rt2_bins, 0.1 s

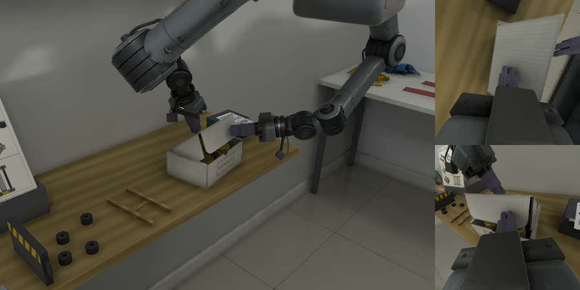R 303 -62 132, 90 41 -16, 42 -91 0, 2. L 403 7 141, 0 -42 -91, -100 0 0, 1. Base. Camera -240 935 660, 46 -76 -46, -85 -53 3

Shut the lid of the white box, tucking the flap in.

0 128 128 126 128 128 128 239 128 128 127 128 128 128 240 128 128 128
